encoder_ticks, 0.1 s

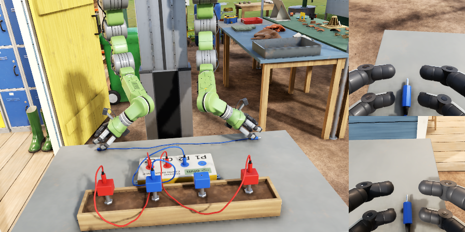R joints -19 -26 48 55 -11 -119 -118, 378 -300 43, 1 -81 -59, -100 -1 0, 27, tips 18 -22 131, 18 21 131, -18 22 131, -18 -21 130. L joints -6 -23 39 64 -17 -111 -131, 377 368 44, -3 81 -58, 100 4 0, 26, tips 18 21 130, 18 -21 131, -18 -22 130, -18 21 131. Torso joints 802. Base. Camera 1466 13 651, -90 1 -43, 4 100 -6
1833,1747,2595,2678,1927,697,701,27,18,-22,131,18,21,131,-18,22,131,-18,-21,130,1976,1782,2490,2780,1850,787,560,26,18,21,130,18,-21,131,-18,-22,130,-18,21,131,802,0,0,2048

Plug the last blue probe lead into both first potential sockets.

1831,1778,2559,2642,1906,738,706,17,18,-16,131,18,16,131,-18,16,131,-18,-16,130,1975,1800,2459,2750,1817,844,553,17,18,16,130,18,-16,131,-18,-17,130,-18,16,131,802,0,0,2048
